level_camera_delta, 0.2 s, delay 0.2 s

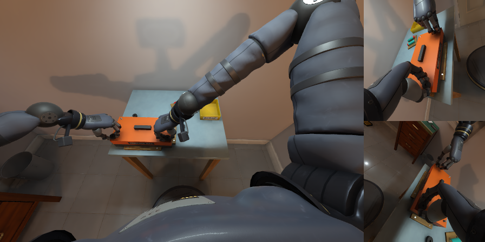R -65 478 247, 8 100 0, -100 8 3, 17, tips 15 30 124, 24 62 125, 6 62 125, -10 43 56, -22 42 51. L -308 477 254, -6 100 -5, -81 -7 -58, 17, tips 15 -30 124, 24 -62 125, 6 -62 125, -10 -42 56, -22 -42 51. Base. Head -14 55. Camera 563, 0 82 57, 100 0 0

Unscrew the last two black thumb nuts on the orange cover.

R499499500500480499485t502519494i498490497m500493497r500500500l500500500 L499500499500480501485t502479493i497511497m499509496r500500500l501500500 B500500500
